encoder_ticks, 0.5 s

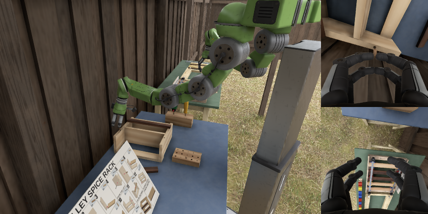R joints 27 27 52 37 120 149 56, 577 -447 344, 6 -1 -100, 80 59 4, 60, tips 19 -38 146, 18 38 147, -18 38 146, -18 -38 147. L joints 8 29 19 45 21 -103 -20, 643 326 141, 11 21 -97, -73 69 7, 3, tips 18 10 130, 18 -9 130, -18 -6 130, -18 7 129. Torso joints 833. Base. Camera -285 927 790, 62 -65 -43, -71 -70 3
2357,2357,2641,2471,3413,3742,2683,60,19,-38,146,18,38,147,-18,38,146,-18,-38,147,2139,2379,2264,2562,2284,879,1824,3,18,10,130,18,-9,130,-18,-6,130,-18,7,129,833,0,0,2048

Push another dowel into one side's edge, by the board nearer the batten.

2357,2357,2641,2471,3413,3742,2683,60,19,-38,146,18,38,147,-18,38,146,-18,-39,147,2139,2383,2257,2557,2278,891,1821,0,18,6,128,18,-3,127,-18,-1,127,-18,3,127,833,0,0,2048
